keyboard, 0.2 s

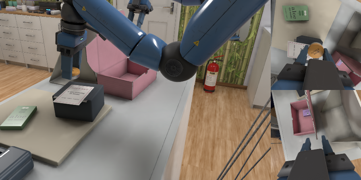R -4 171 1014, -24 85 -47, -89 0 46, 40. L -191 244 620, -16 99 5, 17 -2 98, 52. Base. Camera 381, 1 44 90, 100 -3 0

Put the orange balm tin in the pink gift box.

L> d52 i2 e5 j4 x12
